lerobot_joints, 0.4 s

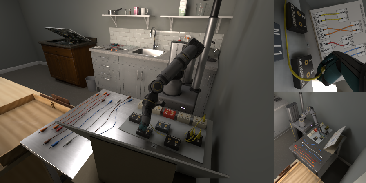R joints -48 36 -59 108 80 22 -94, 571 -18 146, 16 -38 -91, 92 40 0, 0, tips 14 35 91, 16 42 91, 6 38 53. Torso joints 547. Base. Camera 1004 188 621, -78 -40 -49, -47 88 1
{"j1.pos": -48.3, "j2.pos": 36.3, "j3.pos": -58.9, "j4.pos": 108.1, "j5.pos": 80.4, "j6.pos": 21.9, "j7.pos": -94.3, "grip.pos": 0, "thumb_x.pos": 13.8, "thumb_y.pos": 34.6, "thumb_z.pos": 90.6, "index_x.pos": 16.1, "index_y.pos": 41.8, "index_z.pos": 91.4, "middle_x.pos": 5.7, "middle_y.pos": 38.0, "middle_z.pos": 52.8, "t1.pos": 547.0, "forward.pos": 0.0, "left.pos": 0.0, "turn_left.pos": 0.0}

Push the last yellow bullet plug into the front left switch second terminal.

{"j1.pos": -48.5, "j2.pos": 35.9, "j3.pos": -56.3, "j4.pos": 109.9, "j5.pos": 83.9, "j6.pos": 19.1, "j7.pos": -97.3, "grip.pos": 0, "thumb_x.pos": 15.8, "thumb_y.pos": 40.6, "thumb_z.pos": 86.6, "index_x.pos": 17.1, "index_y.pos": 36.7, "index_z.pos": 87.5, "middle_x.pos": 5.7, "middle_y.pos": 37.1, "middle_z.pos": 53.8, "t1.pos": 547.0, "forward.pos": 0.0, "left.pos": 0.1, "turn_left.pos": 0.0}
